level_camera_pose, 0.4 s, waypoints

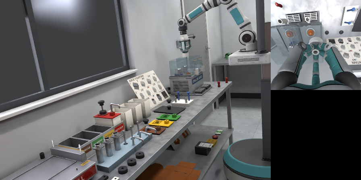R 423 210 2302, 0 100 -1, -100 0 4, 14, tips 0 -14 146, 13 -4 146, 8 13 146, -10 13 146, -15 -5 147. Base. Camera 616, -3 21 98, 99 14 0
R606553826500600499400500504014t500500500i500500500m500500500r500500500l500500500 B500500500

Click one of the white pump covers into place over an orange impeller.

R610564833500600500400500503016t499525482i471512476m483471475r517468472l534511472
